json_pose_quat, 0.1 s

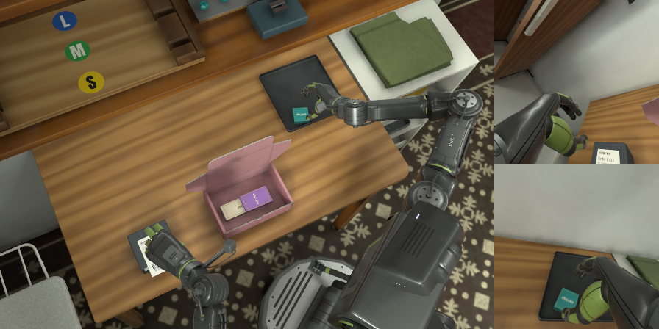R 459 -433 97, 37 19 -91, 61 -78 9, 65, tips 15 6 125, 24 86 125, 6 87 125, -10 40 66, -22 40 59. L 559 201 280, 46 -19 -87, -88 5 -48, 36, tips 15 -21 124, 24 -72 125, 6 -73 125, -10 -40 66, -21 -39 59. Base. Camera 290 386 1526, 14 -35 -93, -85 -52 6
{"right": {"position": [0.459, -0.433, 0.097], "rotation": [0.027, -0.921, -0.328, -0.209], "gripper": 0.065, "thumb": [0.015, 0.006, 0.125], "index": [0.024, 0.086, 0.125], "middle": [0.006, 0.087, 0.125], "ring": [-0.010, 0.040, 0.066], "little": [-0.022, 0.040, 0.059]}, "left": {"position": [0.559, 0.201, 0.280], "rotation": [0.109, -0.650, 0.715, -0.234], "gripper": 0.036, "thumb": [0.015, -0.021, 0.124], "index": [0.024, -0.072, 0.125], "middle": [0.006, -0.073, 0.125], "ring": [-0.010, -0.040, 0.066], "little": [-0.021, -0.039, 0.059]}, "base": [0.000, 0.000, 0.000]}

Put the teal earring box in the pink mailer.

{"right": {"position": [0.464, -0.435, 0.071], "rotation": [0.027, -0.922, -0.324, -0.209], "thumb": [0.016, 0.006, 0.125], "little": [-0.021, 0.040, 0.059]}, "left": {"thumb": [0.015, -0.022, 0.124], "index": [0.024, -0.073, 0.125]}}
